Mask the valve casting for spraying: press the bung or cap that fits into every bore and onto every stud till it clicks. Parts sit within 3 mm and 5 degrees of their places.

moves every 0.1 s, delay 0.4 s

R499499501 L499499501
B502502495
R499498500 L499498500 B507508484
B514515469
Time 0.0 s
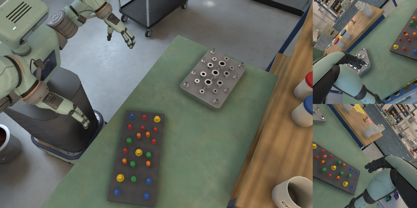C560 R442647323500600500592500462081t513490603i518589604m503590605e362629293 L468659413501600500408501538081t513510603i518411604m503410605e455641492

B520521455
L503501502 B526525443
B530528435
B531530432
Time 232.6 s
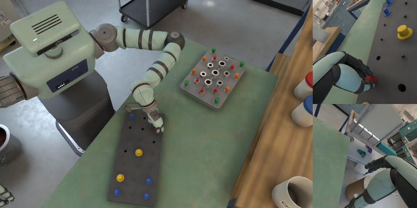C560 R409646278500600500550500414081t513490603i518589604m503590605e331638306 L504720347500600501434500575007t513471605i520452605m506452605e524675431

L508463510500495500500
L517463520500492500500i498508497
L527473530500490500500t502489496
L534484537500490500500t502488496i498508497m500505498
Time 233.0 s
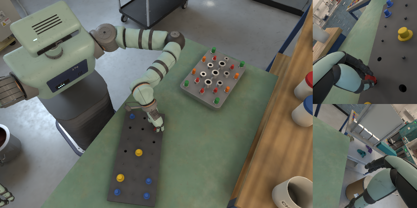C560 R409646278500600500550500414081t513490603i518589604m503590605e331638306 L504717347500600501434500575005t512469604i521451606m505452605e524673431

L536493539500490500500t502486495i498509497m500506497
L537498540500489500500
L537499540500489500500t502487495
L536498540501489500500
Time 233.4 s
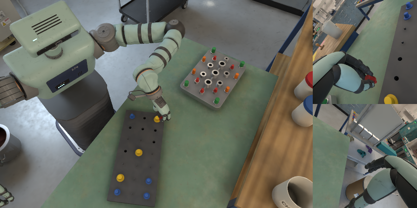C560 R408646278500600500550500414081t513490603i518589604m503590605e331638306 L509705353500600500428500569005t512469605i520452606m505453605e523665440

L536498540501489499500
L537498539500489499500
L536498539500489500500
L536499540501489500500
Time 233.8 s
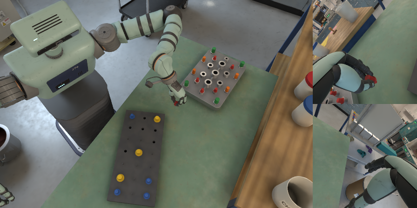C560 R409646278500600500550500414081t513490603i518589604m503590605e331638306 L527702373500600500416500555004t512469604i520452606m506453605e520662460

L536499540501490499500
L536498539500490499500
L536498539500489500500
L536498539500489500500
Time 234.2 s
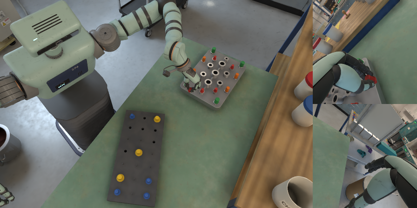C560 R409646278500600500550500414081t513490603i518589604m503590605e331638306 L544702390500600500408500540004t512469604i520452606m506453605e514659475

L536498539500489499500
L536499540500489499500
L535499539501490499500
L535498539501490499500
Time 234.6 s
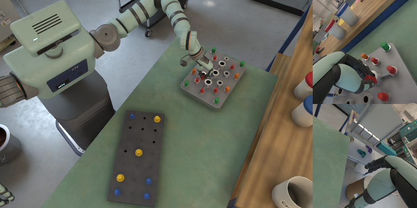C560 R409646279500600500550500414081t513490603i518589604m503590605e331638306 L560702408499600500403499525004t512469604i520452606m506453605e508656483

L536498539500489499500
L534500537500489499500
L531503534501490499500
L524506526501493499500t503487496i498509496
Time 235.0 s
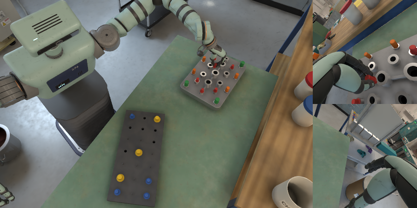C560 R409646279500600500550500414081t513490603i518589604m503590605e331638306 L577702425499600500400499509004t512469604i520452606m506453605e506654485

L515508516500495499500
L506507508
L501502503
hold
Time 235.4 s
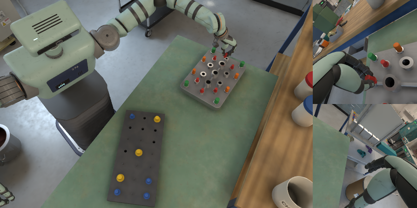C560 R409646279500600500550500414081t513490603i518589604m503590605e331638306 L590703440499600500400499494004t512469604i520452606m506453605e508656484

hold
hold
hold
hold
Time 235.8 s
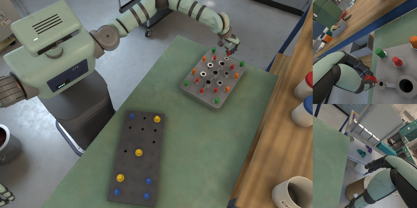C560 R409646279500600500550500414081t513490603i518589604m503590605e331638306 L596706447500600500401500488005t513470605i521452605m506453605e509658483

L498498499
hold
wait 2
L498503500
L498508500
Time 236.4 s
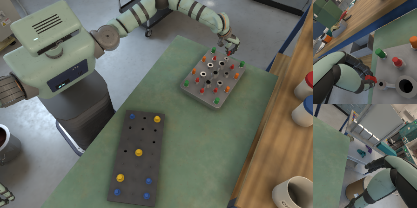C560 R409646279500600500550500414081t513490603i518589604m503590605e331638306 L596706446500600500401500489005t513470605i521452605m506453605e509658483

L498508501
L498507501
L499507500
L499507500
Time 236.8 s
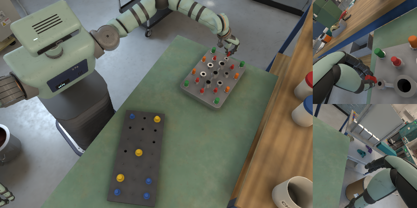C560 R409646279500600500550500414081t513490603i518589604m503590605e331638306 L596708446500600500401500488005t513470605i521452605m506453605e509658483

L499507501
L498508500
L499509500
L500511500
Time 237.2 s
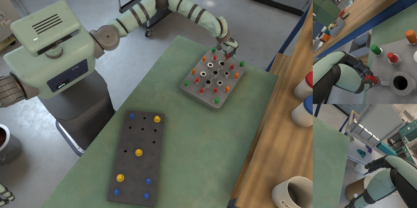C560 R409646279500600500550500414081t513490603i518589604m503590605e331638306 L596712446500600500401500489004t513470605i521452605m506453605e509658483

L500511500
L500509500
L499508500
hold
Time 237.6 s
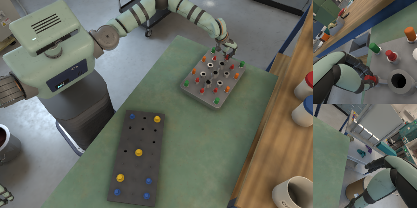C560 R408646278500600500550500414081t513490603i518589604m503590605e331638306 L596714446501600500401501488004t513470605i521452605m506453604e509659483

hold
L499504500t501493498i499504499m500502500
L499500500t500499500i500500501m500500501
L499498500t500501500i500499500m500499500
L499496500t500502500i500499500m500498500
L499488500t500502500i500498499m500497500
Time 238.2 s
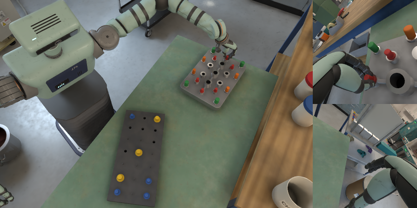C560 R408646278500600500550500414081t513490603i518589604m503590605e332638306 L596715446501600500401501488004t513470605i521452605m505453604e510659482

L496480498t500503500i500497500m500497500
L481478489500504500500t500504500i500496500m500496500
L466482479500508500500m500497500
L458490473500510500500t500502500i499498500
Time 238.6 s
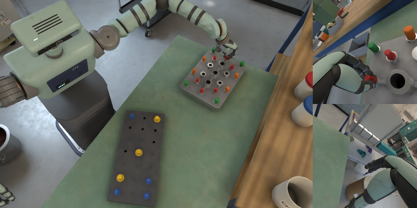C560 R409646279500600500550500414081t513490603i518589604m503590605e332638306 L596714446500600500401500489008t513472605i521450606m505452605e509659482

L455496470500512501500
L454499469500513501500m500499501
L453499469500513501500
L453499469500513501500
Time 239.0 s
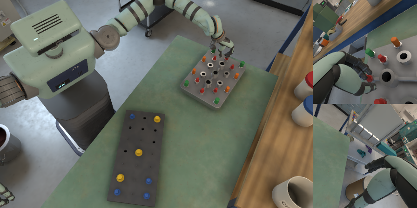C560 R409646279500600500550500414081t513490603i518589604m503590605e331638306 L586706440501600500400501496016t513476605i521447606m505448605e506655486

L453499469499513501500t500499500
L453500469499512501500e501503500
L453500469500512501500
L454500468500513501500
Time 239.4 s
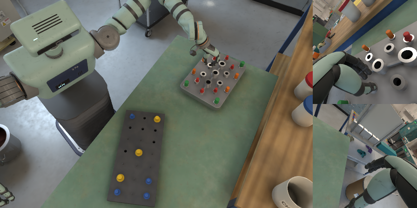C560 R409646279500600500550500414081t513490603i518589604m503590605e332638306 L569706428501600501401501513017t513476605i520446606m505447605e500650489

L454499468499513501500
L453499469499513501500
L453500469500513501500
L453500469500513501500
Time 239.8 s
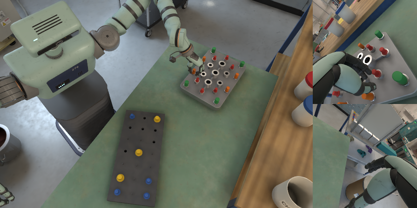C560 R409646278500600500550500414081t513490603i518589604m503590605e332639305 L546707412501600501406501533016t513475605i520446606m505446606e499650490

L454500469500513501500
L454500469500512501500
L455500470500512501500
Re501500499 L463499476500510501500e526540459
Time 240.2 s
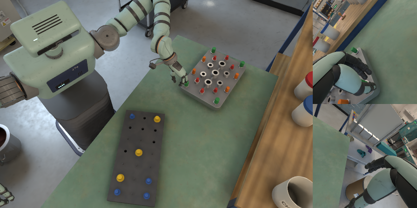C560 R409646279500600500550500414081t513490603i518589604m503590605e332638306 L526707398501600501414501551016t513475605i520446606m505446606e504653486

L473499484500507501500e522561458
L479500488500506501500e515579454
L480501489501505501500e504589441
L475501484501506501500e492579430
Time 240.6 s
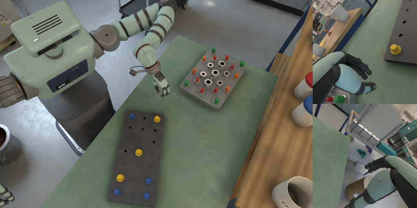C560 R409646278500600500550500414081t513490603i518589604m503590605e332638306 L507707385501600501425500566016t513475605i520446606m505446606e516662472

L464500474499510500500e490541433
L457500470499512499500e492508445
L458504474500511499500e493497455
L467508481500509499500e492501469
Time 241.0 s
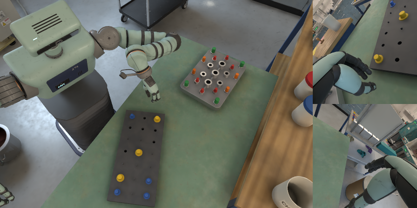C560 R409646279500600500550500414081t513490603i518589604m503590605e331638305 L497708379499600501430498572016t513475605i520446606m505446606e523693451

L480511489500506500500e493510484
L491508495e494513495
L497504499500501501500e497510500
Le499506501
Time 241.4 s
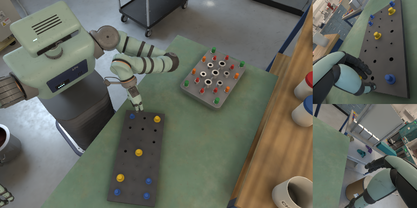C560 R408646278500600500550500414081t513490603i518589604m503590605e332638305 L480709366501600500443500582016t513475605i520446606m505446606e520701426

hold
hold
hold
L500499502
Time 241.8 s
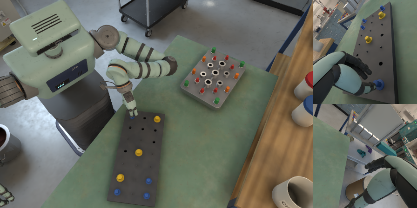C560 R409646278500600500550500414081t513490603i518589604m503590605e331638306 L477712364500600501447500585016t513475605i520446606m505446606e518703422

L501499503
hold
hold
hold
L499505501
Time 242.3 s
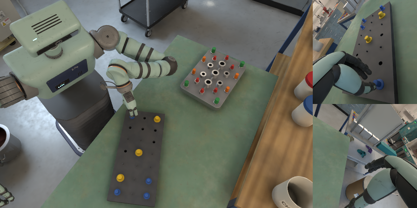C560 R408646278500600500550500414081t513490603i518589604m503590605e331638305 L477713364500600501447500585016t513475605i520446606m505446606e518703422

L500511501
L500512501e489529503
L499511501t500496500i500504500m500503500e486532501
L499508501t500493500i500506500m500506500e489524501
L499505501i500506500e493514502
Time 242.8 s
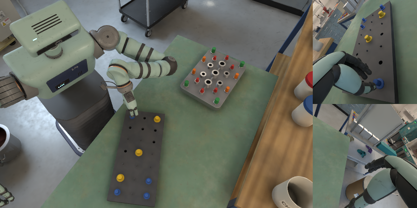C560 R408646278500600500550500414081t513490603i518589604m503590605e331638305 L477714364500600501447499585016t513475605i520446606m505446606e517705422

L500498501t500493500i500506500m500506500
Lt500497499i500502499m500502499
Lt500493497i499503498m500503498
Li499502499
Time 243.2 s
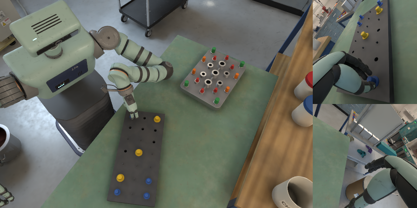C560 R408646278500600500550500414081t513490603i518589604m503590605e331638305 L477718364500600501447499585011t513472605i520449606m505449606e514714423

hold
Lt500497499i500501499m500502499
Lt500500501i500501499m500501500
Lt500501501i500499500m500499500
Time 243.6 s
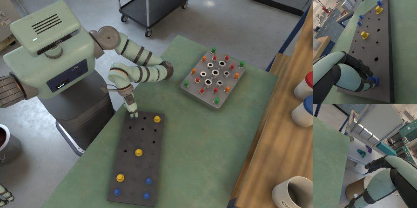C560 R409646278500600500550500414081t513490603i518589604m503590605e331638305 L477718364500600501447500584007t513471605i520452605m506451606e514713423

Lt500502500i500498500m500498500
Lt500502500i500497500m500497500
Lt500503500i500497500m500497500
Lt500505500i500496500m500496500
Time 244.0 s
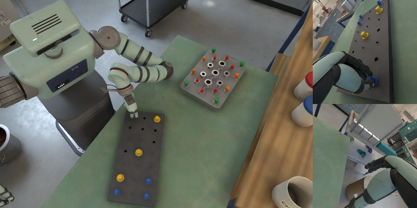C560 R409646278500600500550500414081t513490603i518589604m503590605e331638305 L477718364500600501447500585007t512471605i520451605m506451606e514714423

Lt500503499i500498500m500498499
hold
hold
hold
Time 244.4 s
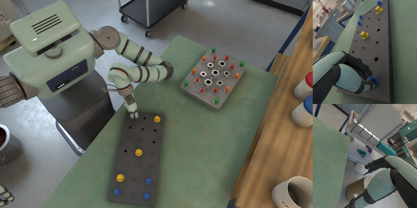C560 R409646278500600500550500414081t513490603i518589604m503590605e331638305 L477718364500600501447500585012t512473605i520448605m506448606e514714423

L500498501
L500495501t501499500
L499490501e506487499
L499487502e508481499
L499486502e507483498
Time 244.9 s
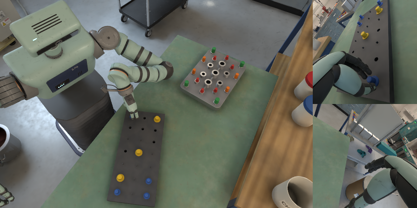C560 R409646278500600500550500414081t513490603i518589604m503590605e331638305 L477718364500600501447500585017t512476604i520446605m506446605e514714423

L500489501e505488498
L500494500
L500497501
hold
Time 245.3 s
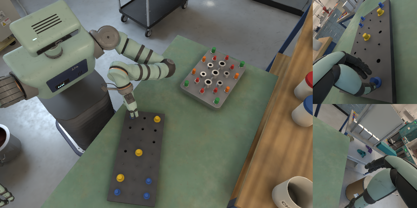C560 R409646278500600500550500414081t513490603i518589604m503590605e331638306 L477715364500600501447500584016t513475604i520446605m506446605e516707423

hold
L499505501
L499511500499500500500e495516506
L500512500e494519506
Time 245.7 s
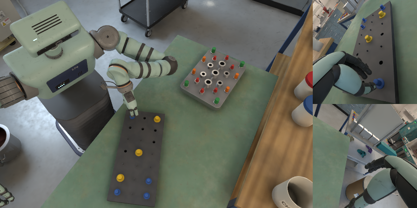C560 R409646278500600500550500414081t513490603i518589604m503590605e332639305 L477713364500600501447500585016t513475604i520446605m506446605e518703422

L500511501t500498500i500503500m500502500e492523504
L499509502t500495500i500505500m500504500
L499504501
L499501501t500496500i500505500m500504500
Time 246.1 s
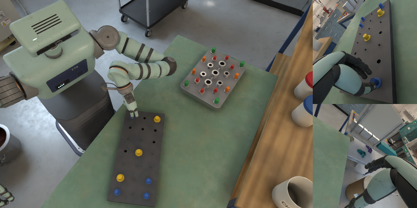C560 R409646278500600500550500414081t513490603i518589604m503590605e331638305 L477716364500600500447500584016t513475604i520446605m506446605e517706424

L499500501t500496500i500505500m500504500
Lt500499500i499501500m499500500
Lt500494498i499502499m499501499
Lt501489496i498504498m499503498
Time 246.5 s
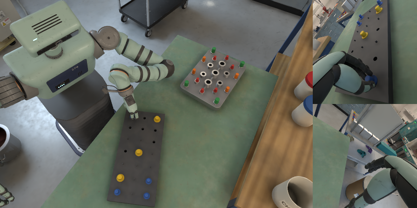C560 R409646278500600500550500414081t513490603i518589604m503590605e331638305 L477720364500600500447500585009t513471605i521450605m506449605e515712425

Lt501488496i499505498m500505498
L500497501t501492497i499504498m500504498
L500490501m500503499
L501479502
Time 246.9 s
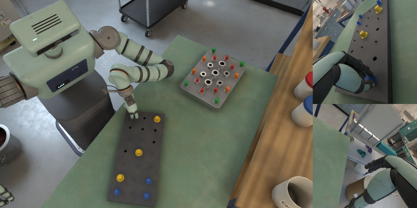C560 R408646278500600500550500414081t513490603i518589604m503590605e331638305 L477720364500600500447500584007t513470605i520452606m505450605e515713425

L507467506500496500500e519446505
L515460512500491500500e521431517
L528467520500488501500t501491497i499505498m500504498e514452533
L539479526500487501500t501490497i499506498m500505498e509480547
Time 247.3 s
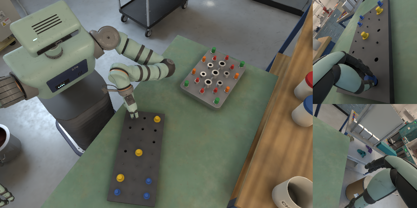C560 R409646278500600500550500414081t513490603i518589604m503590605e331638305 L477717364500600500447500585005t513469604i520452605m505451605e516710424

L544489529500486500500t501489496e504497551
L546496530500486500500e498504552
L546499531500486500500i498506498m500506498e494508551
L546499531501486499500e492509546
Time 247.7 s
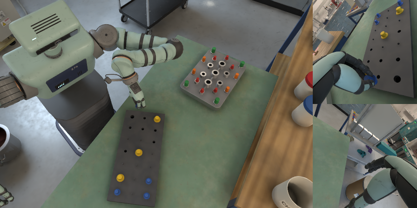C560 R408646278500600500550500414081t513490603i518589604m503590605e331638306 L487704370500600500435500576005t513469604i520452605m505451605e524686432

L546499531501486499500e490510541
L546500531501486499500e488512534
L546500531501486499500e489514527
L546500531501486499500e490516521
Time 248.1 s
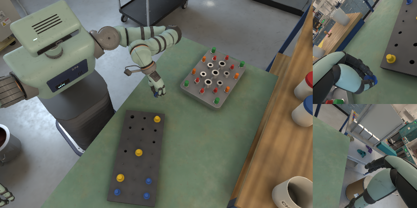C560 R409646278500600500550500414081t513490603i518589604m503590605e331638305 L504702382499600499423500563005t513469604i520452605m505450605e523686456

L546500531501486499500e491516516
L546499531501485498500e492515511
L546500531501485498500e494516506
L545501531501486499500e496515500
